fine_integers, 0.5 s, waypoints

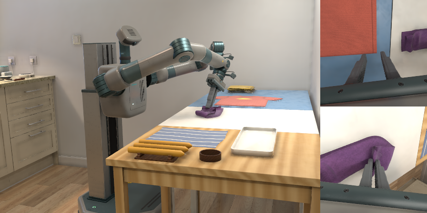R 537 33 841, -14 -51 -85, -23 -82 53, 8. L 499 322 892, 3 -15 -99, 20 -97 16, 41. Base. Camera 1095 -1723 1183, -43 89 -18, 90 43 -3
53747,3331,84124,25637,-3470,-1003,757,49938,32153,89159,29679,3111,230,4077,0,0,0

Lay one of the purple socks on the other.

53911,3921,82821,25595,-3344,-948,817,49951,32102,89174,29677,3110,232,4077,3,1,3
